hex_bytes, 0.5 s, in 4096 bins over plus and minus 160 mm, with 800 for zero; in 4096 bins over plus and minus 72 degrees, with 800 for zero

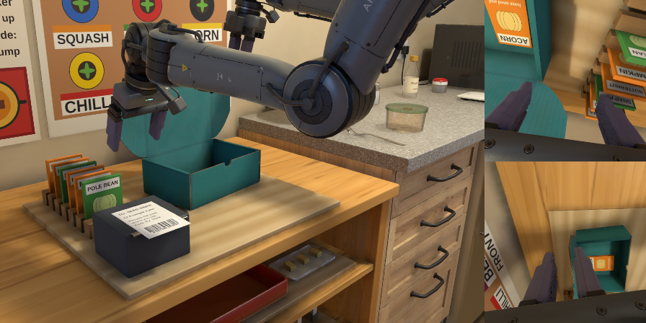R -12 131 1191, -20 98 -1, 76 14 -64, 26. L -213 245 891, -26 90 34, -72 6 -69, 85. Base. Camera 406, 0 31 95, 100 -1 0

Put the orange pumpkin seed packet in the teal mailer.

800800800800800800B9490DC9B7D57C978884317A800800800
